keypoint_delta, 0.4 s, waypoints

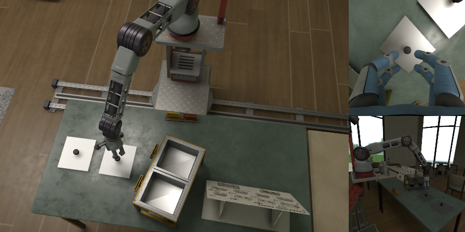R -297 1470 565, -9 99 -8, -58 1 81, 32, tips 18 -24 146, 18 24 146, -18 24 147, -18 -24 146. Base. Camera 1607, 0 89 46, 100 0 0

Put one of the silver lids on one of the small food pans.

R500522494503500496497500504t500500500i500500500m500500500r500500500 B500499500
